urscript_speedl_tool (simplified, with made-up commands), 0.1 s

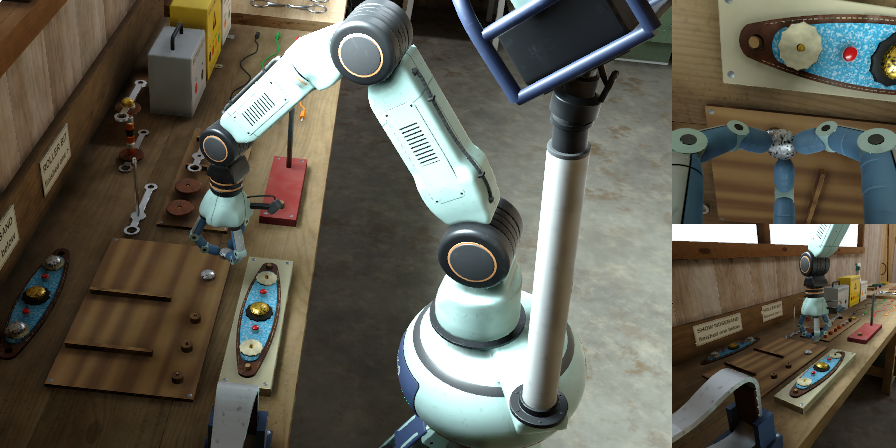R -130 1021 1291, -1 100 0, -46 -1 -89, 21, tips 0 -21 132, 16 9 132, -15 9 132. Base. Camera 1090, 5 59 81, 100 -8 0

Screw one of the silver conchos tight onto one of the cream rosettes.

speedl(in_tool([0.195, 0.016, 0.022, -0.02, -0.01, -1.38]), a=5)
rq_move(243)
set_thumb([0.000, 0.000, 0.000])
set_index([0.000, 0.000, 0.000])
set_middle([0.000, 0.000, 0.000])
set_base([0.000, 0.000, 0.00])
